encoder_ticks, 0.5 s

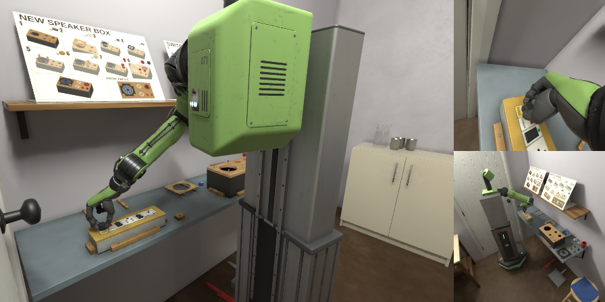R joints -45 58 118 -48 82, 289 -404 835, 1 1 -100, 87 -50 0, 13, tips 14 33 124, 25 61 125, 7 62 125, -10 41 59. Torso joints 781. Base. Camera 311 381 1271, -52 -82 -25, -85 53 3
1531,2710,3393,1498,2975,13,14,33,124,25,61,125,7,62,125,-10,41,59,781,0,0,2048

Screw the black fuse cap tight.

1748,2490,3397,1027,3144,0,18,52,117,22,50,122,6,55,122,-11,42,56,781,0,0,2048
